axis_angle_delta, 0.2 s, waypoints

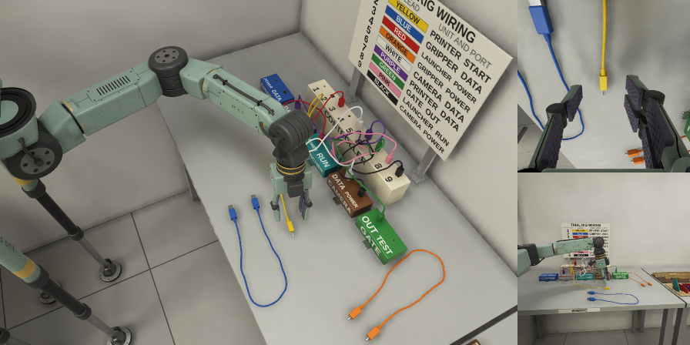R 749 -239 61, -2 -21 -98, 99 -11 0, 54. Base. Camera 523 -655 896, 19 54 -82, 94 -33 0

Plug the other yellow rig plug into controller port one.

position: 0.0 0.0 -2.3; rotation: 0.00 0.00 1.00 1.5; gripper: 3.2
base: 0.0 0.0 0.0
